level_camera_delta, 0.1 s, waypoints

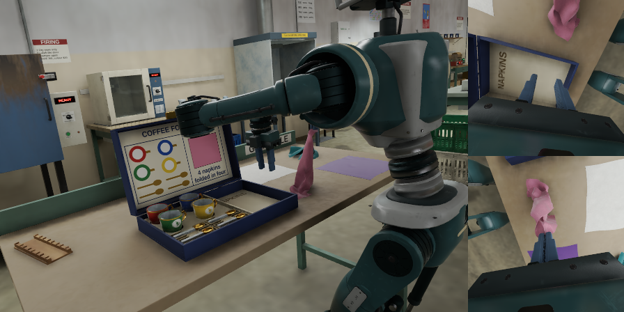R 274 224 1242, -8 100 -6, -66 -1 75, 2. L 78 311 1079, 7 100 6, 67 0 -74, 36. Base. Camera 449, -2 24 97, 100 10 0

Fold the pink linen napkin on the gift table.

R531529527500501500499 L525505520500500500500 B500500500
